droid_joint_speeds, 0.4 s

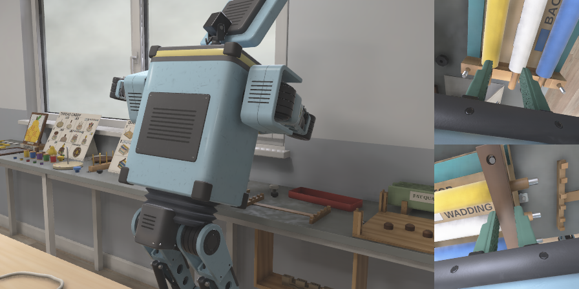R joints 91 -7 -85 81 70 -92 -94, 402 130 894, 0 3 -100, 1 -100 -3, 23. L joints 121 72 -112 119 -93 78 -45, 401 363 933, 0 0 -100, -100 3 0, 40. Torso joints 458. Base. Camera -1101 -873 1274, 80 58 -16, 59 -81 1

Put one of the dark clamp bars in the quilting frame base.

[-0.04, 0.00, -0.03, -0.03, -0.03, 0.04, -0.02, 1.00, 0.00, 0.00, 0.00, 0.00, 0.00, 0.00, 0.00, 0.64, 0.000, 0.000, 0.000, 0.000]
